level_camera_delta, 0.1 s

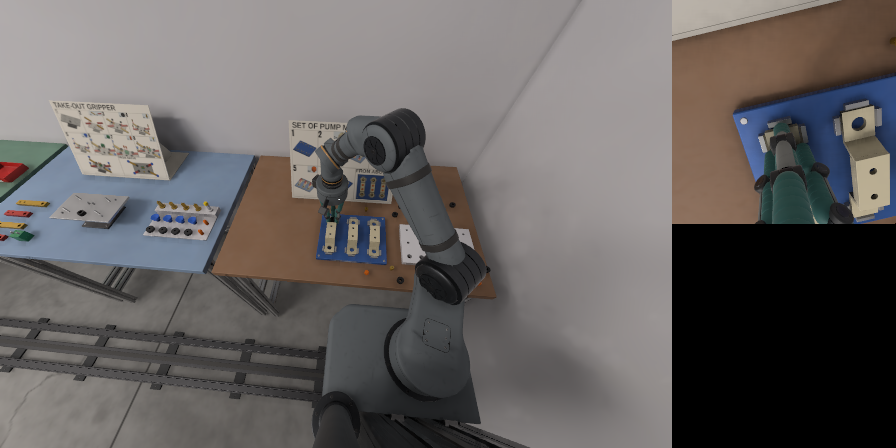R -12 697 496, 0 100 1, 91 0 42, 20. Base. Head 5 56. Camera 1586, 0 83 56, 100 0 0

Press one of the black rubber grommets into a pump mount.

R500502500499500500491 B500500500
